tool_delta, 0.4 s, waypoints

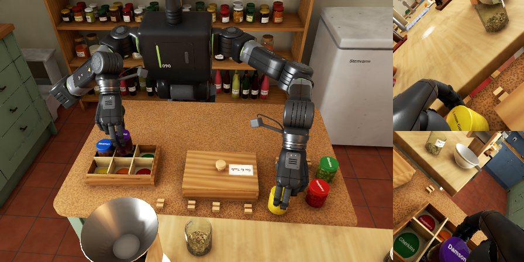R -255 616 690, 0 100 0, 6 0 -100, 45, tips 15 14 124, 24 74 125, 7 73 125, -10 42 56, -22 42 51. L 203 668 498, 0 100 0, 22 0 98, 45, tips 14 -15 124, 24 -75 125, 6 -76 125, -10 -43 56, -22 -42 51. Base. Camera 1590, -2 66 75, 100 3 0

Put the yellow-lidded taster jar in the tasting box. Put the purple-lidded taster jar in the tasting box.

R500499511500500500485t503533492i498484497m500484495r500500500l500500500 L500500500500500500485t503467491i498517497m500515495r500500500l501501500
